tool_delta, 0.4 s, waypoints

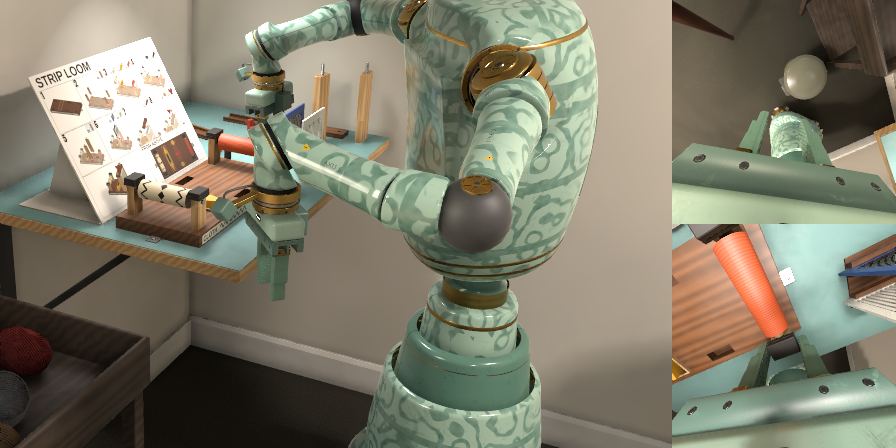R -90 641 1865, 10 99 2, 53 -7 85, 40. L -49 617 1171, 0 100 0, -40 -1 91, 43. Base. Camera 741, 3 40 91, 100 -7 0

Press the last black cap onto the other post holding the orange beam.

R500498501507508500490 L500500500 B500500500
